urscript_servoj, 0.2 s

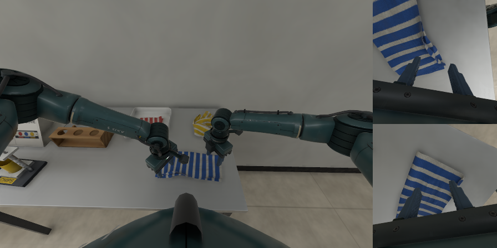R joints 77 31 -99 93 80 -76 -58, 451 -118 65, -4 0 -100, -84 -53 3, 55. L joints 95 23 -124 107 -99 58 -41, 400 83 67, 6 0 -100, -79 61 -4, 56. Torso joints 495. Base. Head 0 43. Camera 112 0 578, 73 0 -68, 0 -100 0
servoj([1.3405, 0.5392, -1.7264, 1.6228, 1.3903, -1.3274, -1.0156]) # right
rq_move(127) # right
servoj([1.6595, 0.3955, -2.1626, 1.8623, -1.7251, 1.0111, -0.7196]) # left
rq_move(126) # left
set_torso([0.495])
set_base([0.000, 0.000, 0.0000])
set_head([-0.0009, 0.7502])

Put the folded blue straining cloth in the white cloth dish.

servoj([1.3401, 0.4866, -1.7250, 1.5455, 1.4062, -1.3221, -1.1817]) # right
servoj([1.6559, 0.3618, -2.1682, 1.8649, -1.7640, 1.0016, -0.8202]) # left
set_torso([0.500])
